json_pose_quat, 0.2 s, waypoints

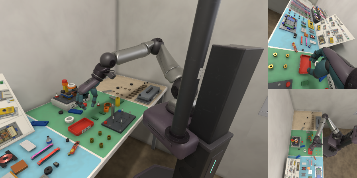R 288 389 133, 0 -1 -100, -3 100 -1, 24, tips 15 27 125, 24 66 125, 6 67 125, -10 40 66, -22 39 59. Base. Camera -301 518 487, 77 -50 -41, -52 -85 6
{"arm": {"position": [0.288, 0.389, 0.133], "rotation": [0.000, -0.013, 1.000, -0.005], "gripper": 0.024, "thumb": [0.015, 0.027, 0.125], "index": [0.024, 0.066, 0.125], "middle": [0.006, 0.067, 0.125], "ring": [-0.010, 0.040, 0.066], "little": [-0.022, 0.039, 0.059]}, "base": [0.000, 0.000, 0.000]}

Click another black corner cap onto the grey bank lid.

{"arm": {"position": [0.262, 0.450, 0.125], "rotation": [-0.001, -0.092, 0.996, 0.000], "thumb": [0.016, 0.027, 0.125], "little": [-0.021, 0.039, 0.059]}}
